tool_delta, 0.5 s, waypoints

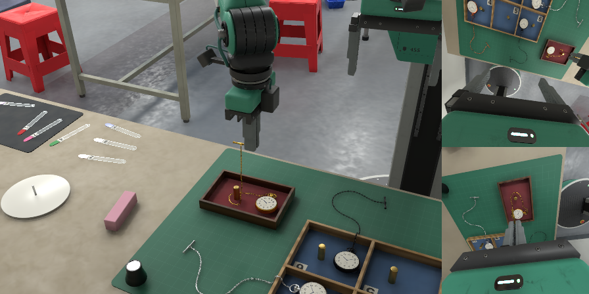R 31 494 730, 0 100 0, 44 0 90, 3. L 249 349 696, 0 100 0, -92 0 39, 110. Camera 650, -3 57 82, 100 5 0

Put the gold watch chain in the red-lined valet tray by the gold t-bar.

R515531530500500502497 L500500500
